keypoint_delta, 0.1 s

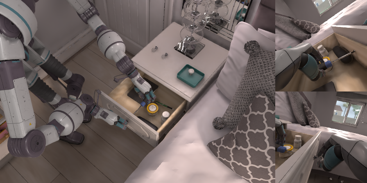R -124 1454 779, 53 84 3, 63 -38 -68, 15, tips 21 37 153, 33 71 154, 9 73 154. L 15 1449 941, 20 97 -16, -77 26 59, 25, tips 21 -34 153, 32 -78 154, 9 -80 154. Base. Camera 2018, -2 82 57, 100 3 0

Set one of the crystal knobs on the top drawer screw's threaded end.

R514494487483503514465521534t501512497i498491497m500496498 L499500499511496490488503507t505462485i499518493m499517493 B500500500
